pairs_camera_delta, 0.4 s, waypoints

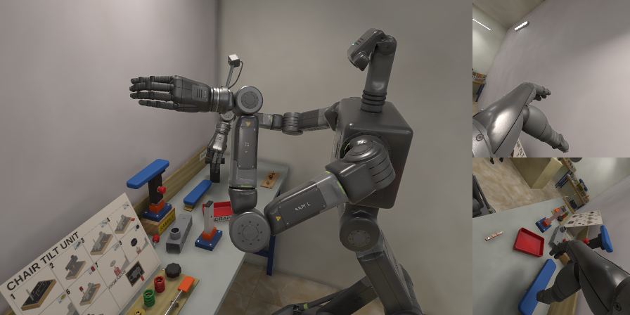R -84 31 1447, -21 87 44, -14 42 -90, 80, tips 15 -1 124, 23 94 126, 6 94 126, -10 40 66, -21 39 60. L -197 -155 770, -92 2 40, 40 11 91, 96, tips 15 12 123, 21 -106 124, 4 -106 125, -13 -107 122, -28 -104 102. Base. Camera 1604, 3 -90 -43

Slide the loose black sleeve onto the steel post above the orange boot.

R: position x=+15 y=-74 z=+133 rotation rx=+2.0 ry=-16.6 rz=+13.3 grip=+1 thumb thumb_x=+0 thumb_y=+0 thumb_z=+0 index index_x=+0 index_y=+0 index_z=+0 middle middle_x=+0 middle_y=+0 middle_z=+0 ring ring_x=+0 ring_y=+0 ring_z=-1 little little_x=+0 little_y=+0 little_z=+0 | L: position x=+0 y=+0 z=+1 rotation rx=+0.1 ry=+0.0 rz=+0.0 | base forward=+0 left=+0 turn_left=+0.0
